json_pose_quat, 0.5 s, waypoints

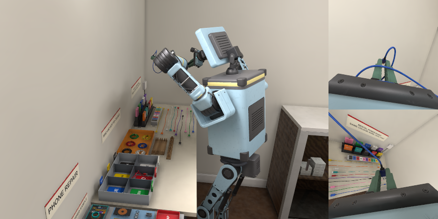R 450 -202 488, 81 -15 -57, 40 -57 72, 15. L 494 151 574, 97 9 22, 9 -100 0, 9. Base. Camera -604 1449 872, 57 -74 -35, -78 -62 3
{"right": {"position": [0.450, -0.202, 0.488], "rotation": [0.269, 0.802, 0.376, 0.378], "gripper": 0.015}, "left": {"position": [0.494, 0.151, 0.574], "rotation": [0.033, -0.625, -0.028, -0.779], "gripper": 0.009}, "base": [0.000, 0.000, 0.000]}

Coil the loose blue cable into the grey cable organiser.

{"right": {"position": [0.463, -0.174, 0.500], "rotation": [0.226, 0.796, 0.381, 0.412], "gripper": 0.000}, "left": {"position": [0.494, 0.152, 0.573], "rotation": [-0.120, -0.615, -0.150, -0.765], "gripper": 0.066}}
